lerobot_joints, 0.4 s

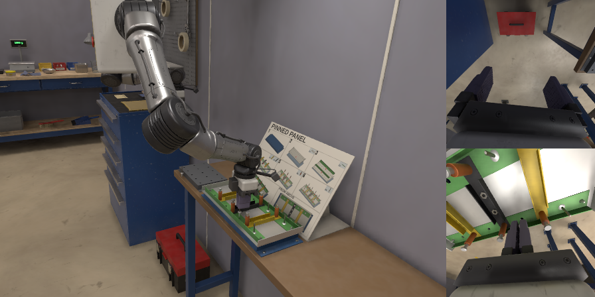R joints 2 57 -41 102 46 -67 34, 324 -390 88, 0 0 -100, 1 -100 0, 3. L joints -27 45 7 126 43 -94 20, 265 411 210, 0 0 -100, 0 -100 0, 94. Torso joints 632. Base. Camera -41 -1246 625, 30 89 -35, 95 -31 3
{"right_j1.pos": 2.5, "right_j2.pos": 56.9, "right_j3.pos": -41.1, "right_j4.pos": 101.8, "right_j5.pos": 46.0, "right_j6.pos": -66.8, "right_j7.pos": 33.9, "right_grip.pos": 3, "left_j1.pos": -26.5, "left_j2.pos": 44.9, "left_j3.pos": 7.3, "left_j4.pos": 125.8, "left_j5.pos": 43.3, "left_j6.pos": -94.4, "left_j7.pos": 19.9, "left_grip.pos": 100, "t1.pos": 631.8, "forward.pos": 0.0, "left.pos": 0.0, "turn_left.pos": 0.0}

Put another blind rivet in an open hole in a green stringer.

{"right_j1.pos": 2.5, "right_j2.pos": 55.6, "right_j3.pos": -41.6, "right_j4.pos": 99.6, "right_j5.pos": 45.2, "right_j6.pos": -65.6, "right_j7.pos": 33.1, "right_grip.pos": 0, "left_j1.pos": -26.5, "left_j2.pos": 44.9, "left_j3.pos": 7.3, "left_j4.pos": 125.8, "left_j5.pos": 43.3, "left_j6.pos": -94.4, "left_j7.pos": 19.9, "left_grip.pos": 100, "t1.pos": 631.8, "forward.pos": 0.0, "left.pos": -0.2, "turn_left.pos": 0.0}
